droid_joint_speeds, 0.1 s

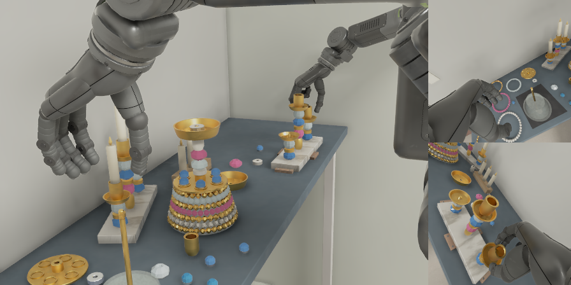R joints 31 89 -52 69 133 -50 -68, 375 -612 118, 0 0 -100, 89 46 0, 36, tips 15 21 125, 24 72 125, 6 72 125, -10 40 66, -22 40 60. L joints 48 117 -43 120 113 -50 13, 326 433 337, 1 -20 -98, -100 0 -1, 47, tips 15 -16 124, 21 -78 126, 4 -78 125, -12 -78 122, -27 -80 109. Torso joints 364. Base. Camera 13 841 518, 40 -86 -32, -91 -41 -5

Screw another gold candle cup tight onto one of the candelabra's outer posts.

[0.92, -0.94, 0.30, -1.43, -0.97, -2.07, -1.70, 0.63, 0.000, 0.000, 0.000, 0.000, 0.000, 0.000, 0.000, 0.000, 0.000, 0.000, 0.000, 0.000, 0.000, 0.000, 0.000, 0.00, 0.00, 0.00, 0.00, 0.00, 0.00, 0.00, 0.50, 0.000, 0.000, 0.000, 0.000, 0.000, 0.000, 0.000, 0.000, 0.000, 0.000, 0.000, 0.000, 0.000, 0.000, 0.000, 0.000, 0.000, 0.000, 0.00]
